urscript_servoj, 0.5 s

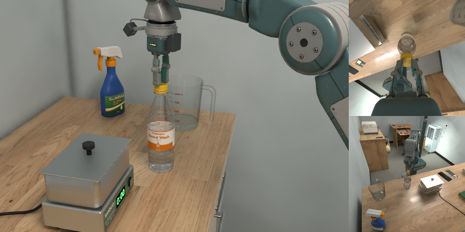R joints 39 34 54 0 91 168, 479 -375 1138, 1 -1 -100, -46 -89 1, 17. Camera 346 460 1403, 11 -92 -39, -99 -13 2
servoj([0.6862, 0.5980, 0.9378, -0.0026, 1.5959, 2.9288])
rq_move(193)

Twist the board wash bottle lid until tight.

servoj([0.6875, 0.6545, 0.7230, 0.0041, 1.7644, 2.9331])
rq_move(13)
